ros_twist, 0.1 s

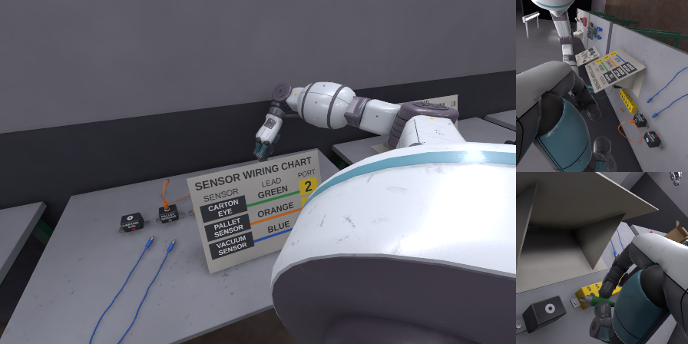R 443 -678 160, 13 13 -98, 6 99 14, 0, tips 25 43 133, 28 70 136, 9 56 79. L 665 148 371, 42 -64 -64, 80 60 -6, 15, tips 24 -33 133, 26 -83 135, 9 -54 93. Base. Head -61 39. Camera 133 -75 647, 38 -68 -63, -87 -48 0

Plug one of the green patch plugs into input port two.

right_twist: {linear: {x: 0.186, y: 0.223, z: -0.009}, angular: {x: 0.33, y: -0.69, z: 0.83}}
right_gripper: {position: 0.000}
right_thumb: {thumb_x: 0.000, thumb_y: 0.000, thumb_z: 0.000}
right_index: {index_x: 0.000, index_y: 0.000, index_z: 0.000}
right_middle: {middle_x: 0.000, middle_y: 0.000, middle_z: 0.000}
left_twist: {linear: {x: 0.000, y: 0.000, z: 0.000}, angular: {x: 0.00, y: 0.00, z: 0.00}}
left_gripper: {position: 0.015}
left_thumb: {thumb_x: 0.000, thumb_y: 0.000, thumb_z: 0.000}
left_index: {index_x: 0.000, index_y: 0.000, index_z: 0.000}
left_middle: {middle_x: 0.000, middle_y: 0.000, middle_z: 0.000}
cmd_vel: {linear: {x: 0.000, y: 0.000}, angular: {z: 0.00}}
head: {pan: 0.00, tilt: 0.00}
